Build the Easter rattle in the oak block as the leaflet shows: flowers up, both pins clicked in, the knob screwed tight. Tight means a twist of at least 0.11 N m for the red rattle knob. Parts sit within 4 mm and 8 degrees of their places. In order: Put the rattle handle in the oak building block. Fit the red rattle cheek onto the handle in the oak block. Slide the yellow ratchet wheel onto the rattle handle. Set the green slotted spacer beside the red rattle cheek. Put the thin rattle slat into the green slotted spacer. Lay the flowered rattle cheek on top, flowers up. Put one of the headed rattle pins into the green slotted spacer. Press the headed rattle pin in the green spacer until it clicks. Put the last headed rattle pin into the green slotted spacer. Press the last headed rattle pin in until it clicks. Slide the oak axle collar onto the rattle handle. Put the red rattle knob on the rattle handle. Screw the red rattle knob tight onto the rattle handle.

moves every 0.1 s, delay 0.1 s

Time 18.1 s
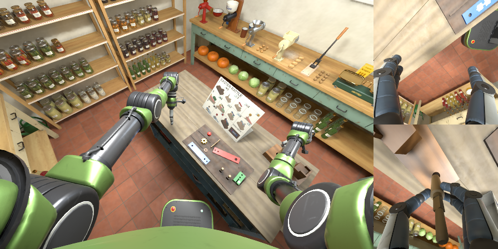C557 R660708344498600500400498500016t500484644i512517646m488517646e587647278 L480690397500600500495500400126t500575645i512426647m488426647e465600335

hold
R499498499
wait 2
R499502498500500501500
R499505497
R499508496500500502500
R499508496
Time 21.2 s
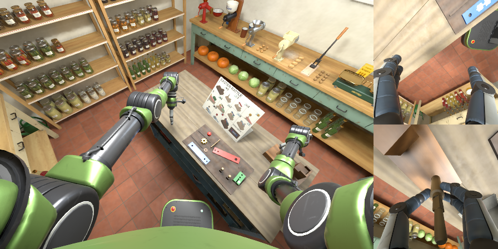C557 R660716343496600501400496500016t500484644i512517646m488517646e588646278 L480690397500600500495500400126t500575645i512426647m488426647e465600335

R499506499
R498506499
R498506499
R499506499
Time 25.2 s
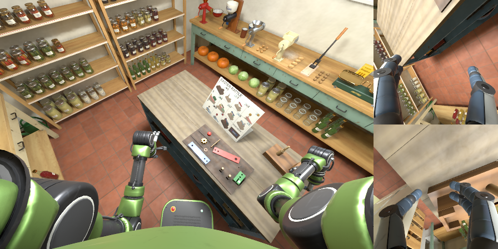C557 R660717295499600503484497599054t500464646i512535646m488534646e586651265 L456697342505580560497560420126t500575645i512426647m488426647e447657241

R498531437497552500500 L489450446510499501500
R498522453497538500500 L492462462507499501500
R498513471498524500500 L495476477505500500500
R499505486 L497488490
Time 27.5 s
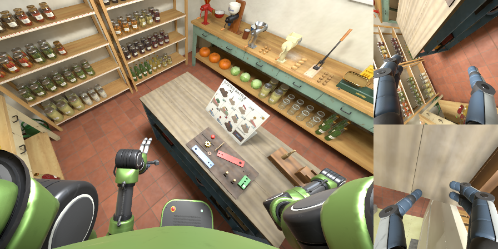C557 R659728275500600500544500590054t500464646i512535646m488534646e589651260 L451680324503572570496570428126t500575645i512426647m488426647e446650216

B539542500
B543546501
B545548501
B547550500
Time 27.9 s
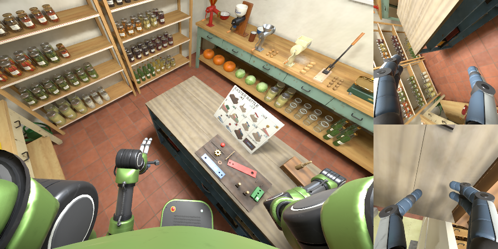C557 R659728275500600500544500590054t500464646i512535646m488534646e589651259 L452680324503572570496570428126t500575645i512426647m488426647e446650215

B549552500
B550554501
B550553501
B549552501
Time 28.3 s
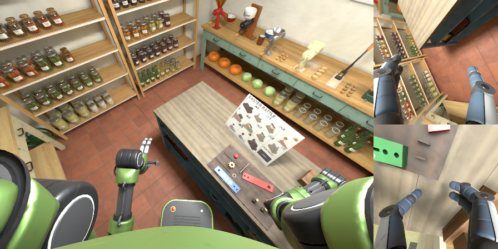C557 R660728274500600500544500590054t500464646i512535646m488534646e590651259 L452680324503572569496569428126t500575645i512426647m488426647e446650215

B547550501
B544548500
B542545500
B539542501
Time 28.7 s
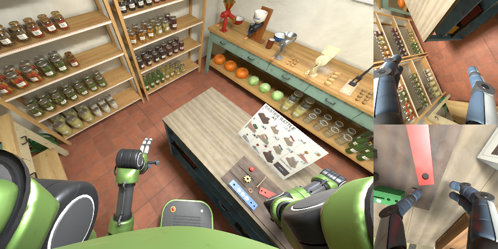C557 R660728274500600500544500590054t500464646i512535646m488534646e591651258 L452680324504572569496569428126t500575645i512426647m488426647e447650214

B535537501
B530532500
B525527500
B519521500
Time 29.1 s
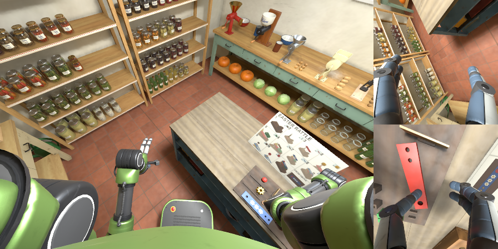C557 R660727274500600500544500590054t500464646i512535646m488534646e591651258 L452680323504572569496569428126t500575645i512426647m488426647e447650214

B514515500
B508508500
hold
hold
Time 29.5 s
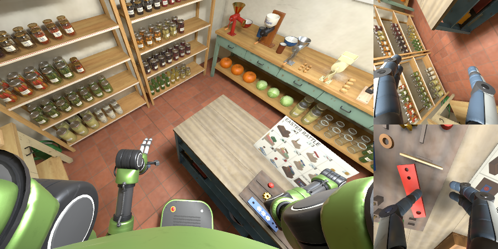C557 R660727274500600500544500590054t500464646i512535646m488534646e591651258 L452680323504572569496569428126t500575645i512426647m488426647e447650213

R502501494
R502501487
R504501469
R506503451
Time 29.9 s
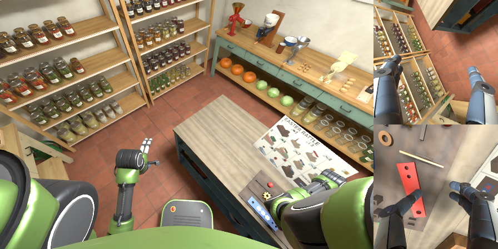C557 R660728273500600500544500590054t500464646i512535646m488534646e589651259 L452680324503572569496570428126t500575645i512426647m488426647e446650215

R508508445500501500500
R507513449
R505513465
R502510481
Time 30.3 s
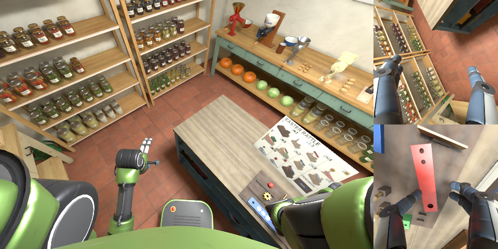C557 R663730257499600500544500590054t500464646i512535646m488534646e591652253 L452680324503572569496569428126t500575645i512426647m488426647e447650215

hold
hold
R499500500
hold
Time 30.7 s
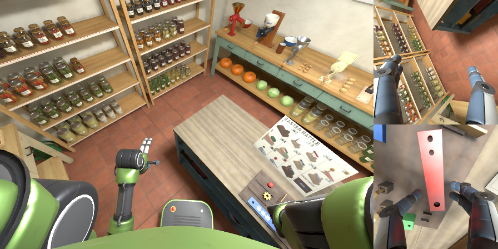C557 R664733253499600500545500590054t500464646i512535646m488534646e591651252 L452680324503572569496570428126t500575645i512426647m488426647e446650215

hold
hold
hold
hold
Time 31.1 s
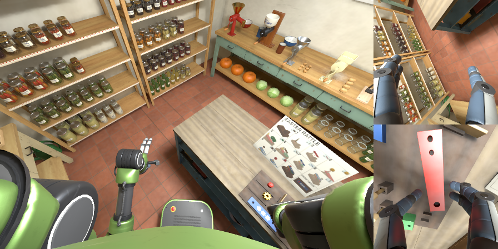C557 R664733253499600500545500590054t500464646i512535646m488534646e591651252 L452680324503572569496569428126t500575645i512426647m488426647e446650215

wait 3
R499499500
hold
hold
R498502500
R497507499
R496515499
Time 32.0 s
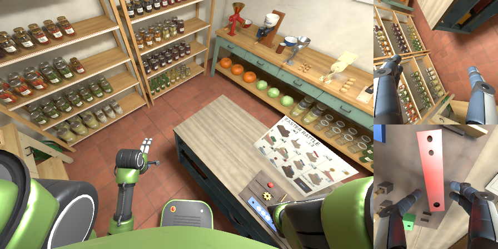C557 R664734253499600500545500590054t500464646i512535646m488534646e591651253 L452680324503572569496569428126t500575645i512426647m488426647e446650215

R496521499
R497520499
R498515500
hold
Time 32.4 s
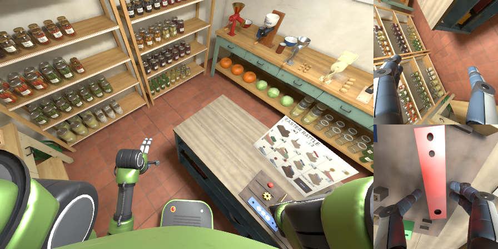C557 R663740253499600500545500589054t500464646i512535646m488534646e593651253 L452680324503572569496569428126t500575645i512426647m488426647e446650215

hold
Rm500501501
R499501499
hold
hold
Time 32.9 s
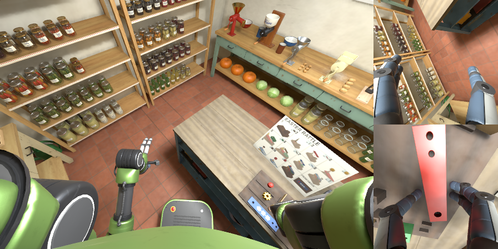C557 R663741253500600500545500590054t500464646i512535646m488534646e594650253 L452680324503572569496570428126t500575645i512426647m488426647e446650215

Rt500505499i500496500m500495500
hold
Rt500505500i500496500
Rt500504500i500496500m500495500
R498501499t500504500i500496500
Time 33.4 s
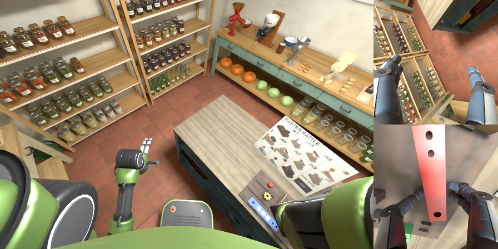C557 R663741253500600500544500590047t500468645i512532646m488533646e594650253 L452680324503572569496569428126t500575645i512426647m488426647e446650215

Rt500505500i500496500m500495500
Ri500496500
Rt500499500i500501500m500495500
R498501500500500500500t500501500i500500501m500500501
Rt500508498i500495499m500495499
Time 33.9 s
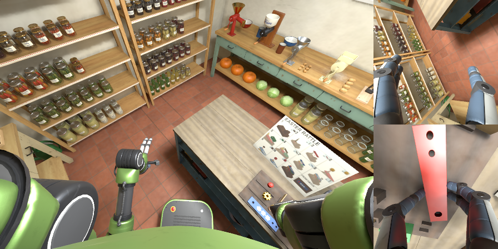C557 R663741253500600500545500590042t500470645i512529646m488529646e594651253 L452680324503572569496570428126t500575645i512426647m488426647e446650215

Rt500516496i500489498m500490498
R498501499t500521493i500484496m500485496
Rt500519494
Ri500483496m500484496
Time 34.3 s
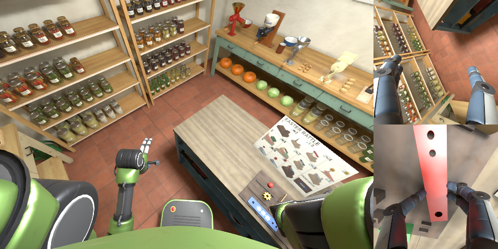C557 R663741253500600500545500590038t500473645i512529646m488529646e593651253 L452680324503572569496569428126t500575645i512426647m488426647e446650215

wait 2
R498498499500501500500
R499492500500503499500
R502477503501511493500
R505462507503520486500
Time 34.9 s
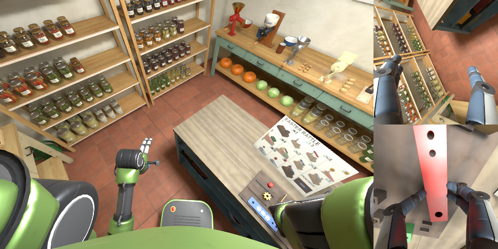C557 R663740253501600500546499589038t500473645i512529647m488529646e592651253 L452680324503572569496569428126t500575645i512426647m488426647e446650215

R507453510508531476500
R509451513513540470500
R512451515518547470500
R515451517523552475500
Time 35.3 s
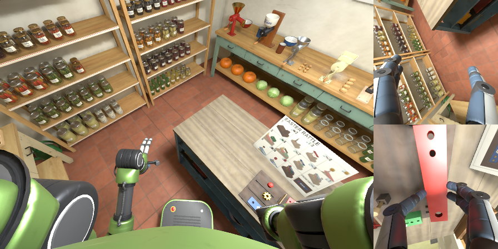C557 R666726257528596504571476566038t500473645i512529647m488529646e581655250 L452680324503572569496569428126t500575645i512426647m488426647e446650215

R518450519528554483500
R519449520532555490500
R521447521534555497500
R521446520535555502500
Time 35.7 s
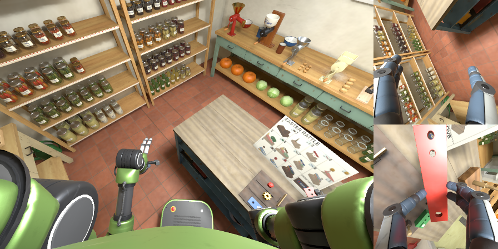C557 R673709263550586508586449504038t500473645i512529647m488529646e575656248 L452680324503572569496570428126t500575645i512426647m488426647e446650215

R522445521535555508500
R522446521533556512500
R523451521530556517500
R523458521526556521500
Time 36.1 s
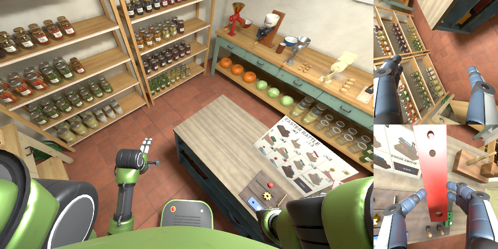C557 R680692271549587508569467436038t500473645i512529647m488529646e580655248 L452680324503572569496570428126t500575645i512426647m488426647e446650215

R522470521522557524500
R521480522518557526500
R521487522513559526500
R521490522509560525500
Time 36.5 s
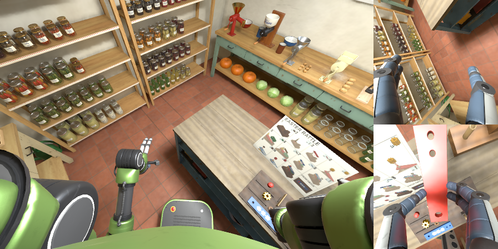C557 R687683277527596505519499402038t500473645i512529647m488529646e591652249 L452680324503572569496570428126t500575645i512426647m488426647e446650215

R521490523505561522500
R521491522502562518500
R521491522501561513500
R519492520500557507500
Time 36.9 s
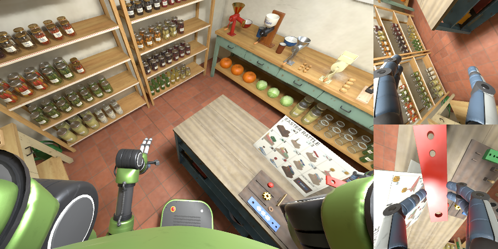C557 R694680284503600499451501413038t500473645i512529647m488529646e601647253 L452680324503572569496570428126t500575645i512426647m488426647e446650215

R514493515500543503500
R508495509499528500500
R504496504499514499500
hold
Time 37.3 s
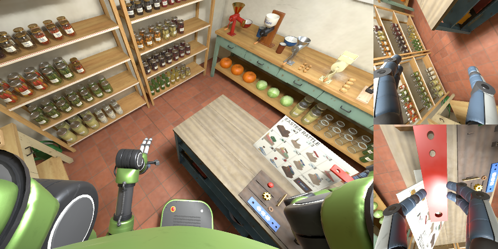C557 R699679289498600499417497444038t500473645i512529647m488529646e605644258 L452680324503572569496569428126t500575645i512426647m488426647e446650214

hold
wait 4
R498499498
hold
hold
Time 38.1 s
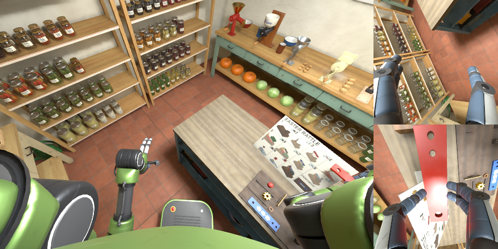C557 R699678289498600498415497447038t500473645i512529647m488529646e605644259 L452680324503572569496569428126t500575645i512426647m488426647e446650215

hold
hold
B499499500
B493493500
B484484500
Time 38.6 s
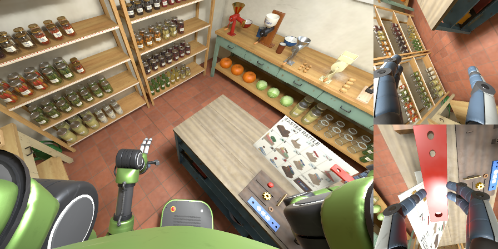C557 R699678289498600498415497447038t500473645i512529647m488529646e605644258 L452680324503572569496569428126t500575645i512426647m488426647e446650215

Rt500517495i500483495 B475475500
R503501494501500501500 B468468500
B461462500
B457457500
